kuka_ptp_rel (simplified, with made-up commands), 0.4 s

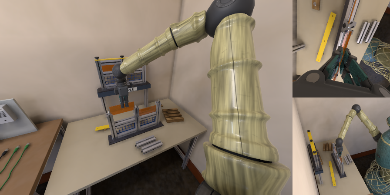R joints 151 28 27 109 138 60 -45, 683 -205 298, 0 0 -100, -99 12 0, 5. Torso joints 555. Base. Head -31 30. Camera 127 -47 678, 74 -44 -50, -51 -86 0

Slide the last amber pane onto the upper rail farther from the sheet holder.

PTP_REL {A1 -3.78, A2 -1.25, A3 -2.00, A4 1.88, A5 -2.36, A6 -5.73, A7 0.99}
GRIP(0.0)
SET_torso({t1 0.9})
